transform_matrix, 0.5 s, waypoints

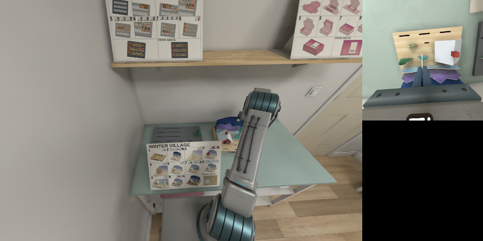R 600 -333 181, 0 0 -100, 8 100 0, 2. Base. Head -3 43. Camera 7 146 811, 73 -4 -68, -5 -100 0
matrix: -0.997 0.082 -0.001 0.600 0.082 0.997 0.004 -0.333 0.001 0.004 -1.000 0.181; gripper: 0.002
base: 0.000 0.000 0.000
head: -0.049 0.751

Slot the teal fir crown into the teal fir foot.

matrix: -0.997 0.082 -0.001 0.602 0.082 0.997 0.004 -0.332 0.001 0.004 -1.000 0.159; gripper: 0.000
